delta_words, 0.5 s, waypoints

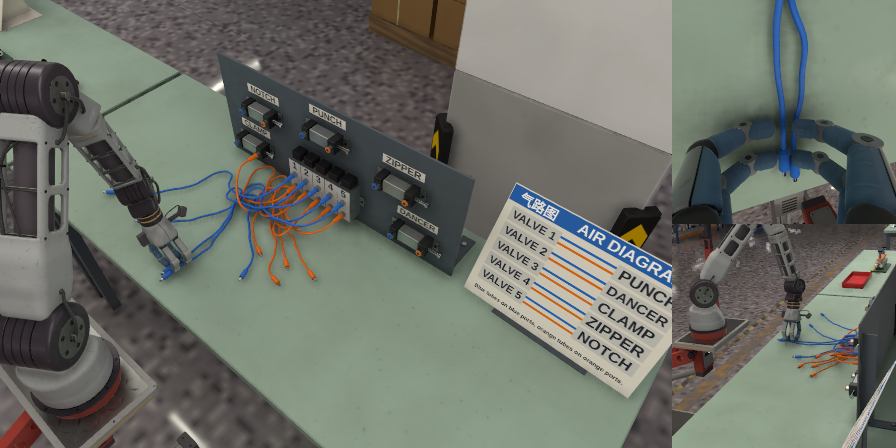R -443 1085 842, 21 96 -18, 73 -28 -62, 15, tips 18 -15 131, 18 16 131, -18 15 131, -18 -15 131. Base. Camera 1089, -2 74 67, 100 2 0

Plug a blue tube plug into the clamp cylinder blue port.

R left 14 down 3 away 6 tipaway 3 cw 6 tipleft 5 close 1t500500500i500500500m500500500r500500500
